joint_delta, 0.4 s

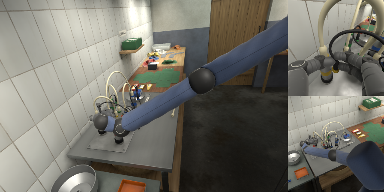R joints 59 14 -60 24 46 -76 151, 1083 -582 162, 16 -90 -40, -99 -16 -2, 0, tips 0 -13 158, 15 3 158, -15 15 161. Torso joints 939. Base. Camera 883 288 701, -8 -88 -47, -98 15 -12

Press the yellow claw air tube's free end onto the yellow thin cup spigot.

R503498500496499501501500t500502497i500505499m500495495 B500500500
